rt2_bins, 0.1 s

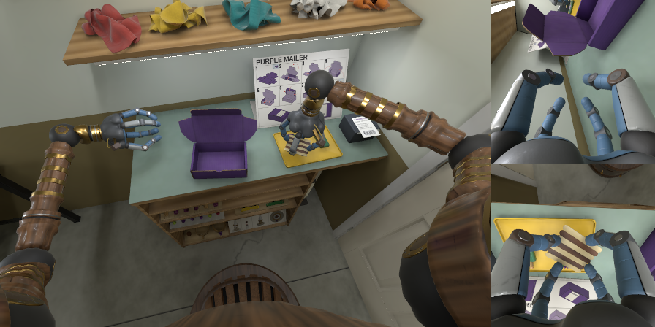R 615 -290 951, 3 0 -100, 61 79 2, 75, tips 0 -46 178, 46 0 178, 0 49 178, -45 -1 178. L 732 274 990, 30 -90 -32, -88 -13 -46, 58, tips 0 39 179, 39 0 179, 0 -38 179, -39 0 179. Base. Head -7 57. Camera 105 -9 1644, 53 -7 -84, -13 -99 0

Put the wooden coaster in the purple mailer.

0 122 147 131 127 125 125 176 128 128 128 128 128 128 128 128 128 128 128 128 128 128 128 128 128 128 179 128 128 128 128 128 128 128 128 128 128 128 128 128 128 128 128 128
